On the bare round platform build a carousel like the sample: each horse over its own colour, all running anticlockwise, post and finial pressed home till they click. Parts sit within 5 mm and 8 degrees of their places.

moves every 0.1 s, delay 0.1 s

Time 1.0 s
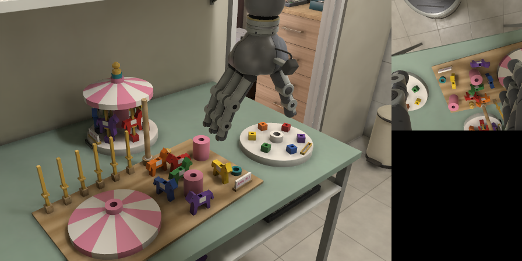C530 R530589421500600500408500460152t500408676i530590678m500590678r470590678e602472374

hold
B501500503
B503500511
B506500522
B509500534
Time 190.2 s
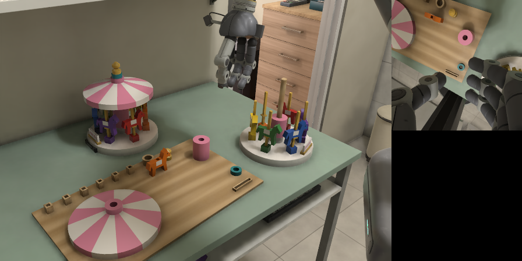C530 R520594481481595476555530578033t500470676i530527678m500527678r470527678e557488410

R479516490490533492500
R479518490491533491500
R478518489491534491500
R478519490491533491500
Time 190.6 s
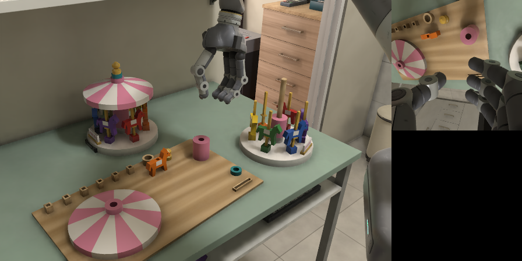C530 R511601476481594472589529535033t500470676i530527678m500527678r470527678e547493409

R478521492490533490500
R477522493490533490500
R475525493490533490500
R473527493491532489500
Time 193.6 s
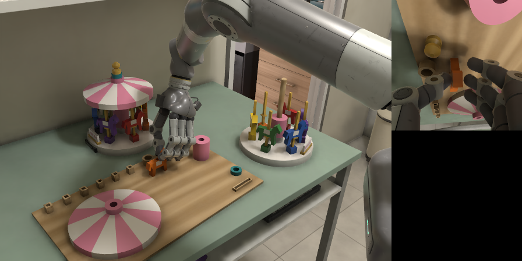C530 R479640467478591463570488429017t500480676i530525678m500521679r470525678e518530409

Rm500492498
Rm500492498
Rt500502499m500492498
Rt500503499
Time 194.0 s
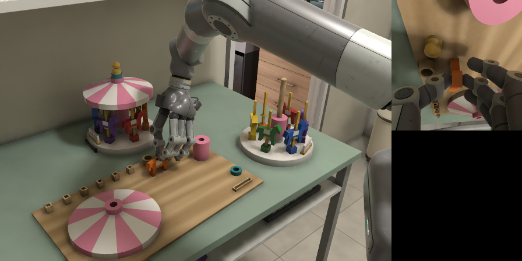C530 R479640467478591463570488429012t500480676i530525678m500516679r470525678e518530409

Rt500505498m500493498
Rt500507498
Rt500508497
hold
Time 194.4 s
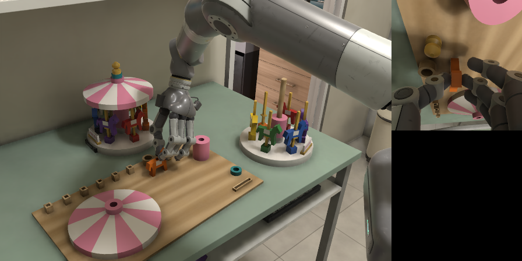C530 R479640467478591463570488429011t500480676i530525678m500515679r470525678e518530409

hold
hold
hold
hold
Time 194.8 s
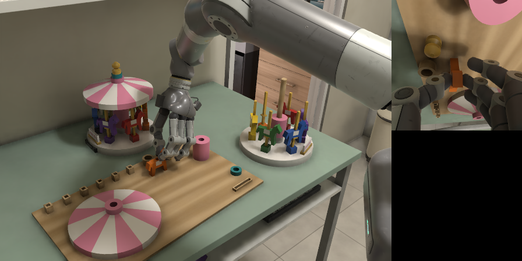C530 R479640467478591463570488429011t500481676i530525678m500516679r470525678e518530409

R500498500
R500493500
R501487499500499500500
R507477498502495501500
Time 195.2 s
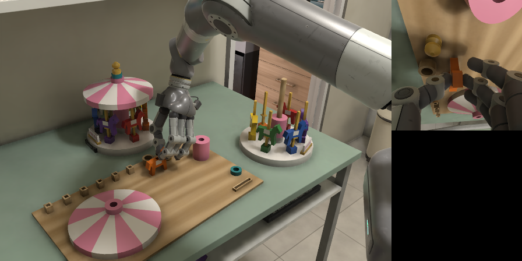C530 R479639467478591463570488429011t500481676i530525678m500516679r470525678e518530408

R514467498505489502500
R524459498509481503500e511464483
R532457500511475503500
R534459502511472502500
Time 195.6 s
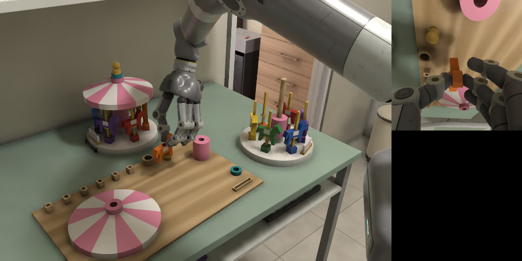C530 R485626466481593468581496442011t500481676i530525678m500516679r470525678e521517403

R535462506511469502500
R533467509511468501500
R531470511511468500500
R529474513510468499500
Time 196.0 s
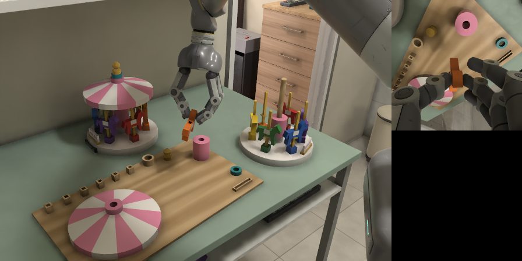C530 R500609469490597478598507483011t500481676i530525678m500516679r470525678e531501397

R528476515509467498500
R527478518508467497500
R527479520507467496500
R527482520506468496500
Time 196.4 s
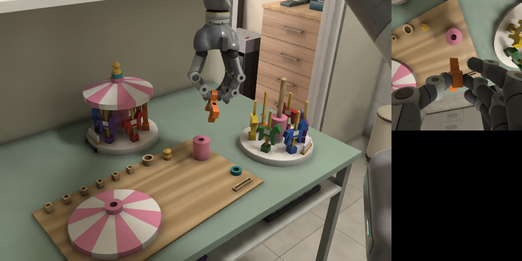C530 R513598476499599490594504534011t500481676i530525678m500516679r470525678e540492395

R526484521506468495500
R526485523506468494500
R525486525505468493500
R526488526504468492500
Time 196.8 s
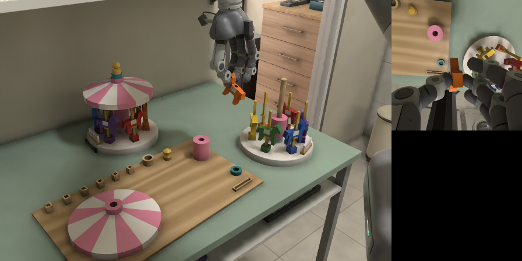C530 R525591486509600502566493575011t500481676i530525678m500516679r470525678e547487396

R527491527503468491500
R528493530502468490500
R529496532502469489500
R531501534501469488500
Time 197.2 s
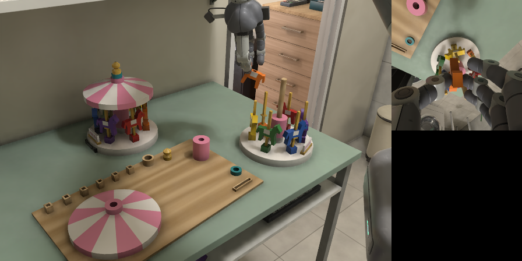C530 R538586498518597513520483597011t500481676i530525678m500516679r470525678e551486400

R533506534500470488500
R531515531500473489500
R527523526500478490500
R519527517500484492500
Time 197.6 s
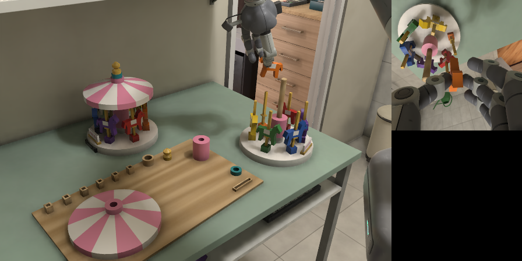C530 R552589514527593523472484595011t500481676i530525678m500516679r470525678e553489408

R511527508500489495500
R504520502501493497500
R501513500501496498500
R500506499
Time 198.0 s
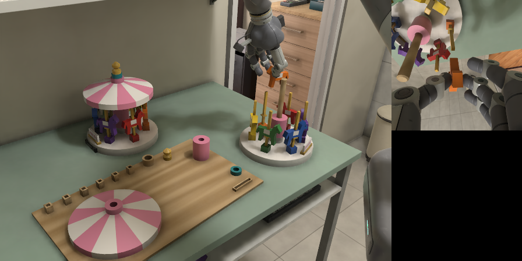C530 R558600519530591529453488588011t500481676i530525678m500516679r470525678e552492412

hold
hold
hold
R494500497
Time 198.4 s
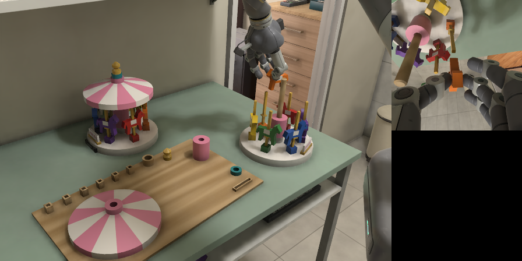C530 R558602519531591529452488587011t500481676i530525678m500516679r470525678e551493412

R489500494501499500500
R483501491
R480502489501499500500
R486508492
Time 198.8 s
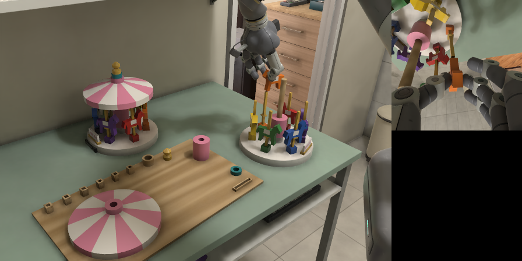C530 R553602516530590531451487586011t500481676i530525678m500516679r470525678e550492410

R494513496
R498513499
R499510500500499500500
R500509500
